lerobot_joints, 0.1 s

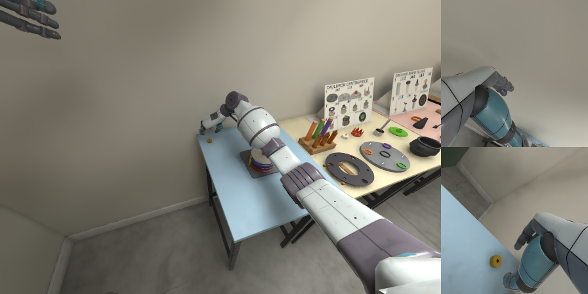R joints 63 15 -31 66 67 -74 -85, 871 -47 935, 41 8 -91, -14 99 2, 35, tips 21 20 153, 22 96 154, 9 54 92. L joints 75 61 -16 117 75 -87 108, 658 309 1469, 40 -79 -46, -76 -57 32, 119, tips 21 14 152, 30 -130 154, 6 -130 154. Torso joints 535. Base. Camera 153 -10 1516, 71 -10 -70, -13 -99 0
{"right_j1.pos": 63.1, "right_j2.pos": 15.0, "right_j3.pos": -31.2, "right_j4.pos": 66.0, "right_j5.pos": 66.7, "right_j6.pos": -74.1, "right_j7.pos": -85.3, "right_grip.pos": 30, "right_thumb_x.pos": 21.4, "right_thumb_y.pos": 19.6, "right_thumb_z.pos": 152.8, "right_index_x.pos": 21.5, "right_index_y.pos": 96.3, "right_index_z.pos": 154.3, "right_middle_x.pos": 8.7, "right_middle_y.pos": 54.3, "right_middle_z.pos": 92.5, "left_j1.pos": 74.8, "left_j2.pos": 60.9, "left_j3.pos": -16.3, "left_j4.pos": 116.9, "left_j5.pos": 74.5, "left_j6.pos": -86.5, "left_j7.pos": 107.9, "left_grip.pos": 100, "left_thumb_x.pos": 21.4, "left_thumb_y.pos": 13.5, "left_thumb_z.pos": 151.9, "left_index_x.pos": 29.9, "left_index_y.pos": -129.6, "left_index_z.pos": 153.6, "left_middle_x.pos": 5.8, "left_middle_y.pos": -130.1, "left_middle_z.pos": 154.5, "t1.pos": 534.9, "forward.pos": 0.0, "left.pos": 0.0, "turn_left.pos": 0.0}

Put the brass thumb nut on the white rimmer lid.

{"right_j1.pos": 62.6, "right_j2.pos": 14.5, "right_j3.pos": -31.4, "right_j4.pos": 65.0, "right_j5.pos": 66.4, "right_j6.pos": -72.7, "right_j7.pos": -86.4, "right_grip.pos": 30, "right_thumb_x.pos": 21.5, "right_thumb_y.pos": 19.4, "right_thumb_z.pos": 152.8, "right_index_x.pos": 21.3, "right_index_y.pos": 96.7, "right_index_z.pos": 154.1, "right_middle_x.pos": 8.7, "right_middle_y.pos": 54.0, "right_middle_z.pos": 91.7, "left_j1.pos": 74.7, "left_j2.pos": 60.9, "left_j3.pos": -16.2, "left_j4.pos": 116.9, "left_j5.pos": 74.6, "left_j6.pos": -86.4, "left_j7.pos": 107.9, "left_grip.pos": 100, "left_thumb_x.pos": 21.4, "left_thumb_y.pos": 13.5, "left_thumb_z.pos": 151.9, "left_index_x.pos": 29.9, "left_index_y.pos": -129.5, "left_index_z.pos": 153.6, "left_middle_x.pos": 5.8, "left_middle_y.pos": -130.1, "left_middle_z.pos": 154.5, "t1.pos": 535.1, "forward.pos": 0.0, "left.pos": 0.0, "turn_left.pos": 0.0}
